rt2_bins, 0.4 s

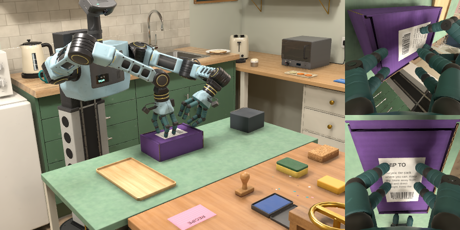R 476 -29 92, 1 8 -100, -97 25 1, 40, tips 19 -28 131, 19 28 132, -19 28 131, -19 -28 131. L 505 80 118, -33 -61 -72, -18 -71 68, 47, tips 19 32 131, 19 -31 132, -19 -30 131, -19 31 132. Base. Camera 1487 -1147 653, -62 72 -31, 76 65 -4

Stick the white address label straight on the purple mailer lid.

0 135 153 128 120 130 129 153 128 128 127 128 128 128 128 128 128 128 128 128 129 170 152 112 133 127 124 128 128 128 128 128 128 128 128 128 128 128 128 128 128 128
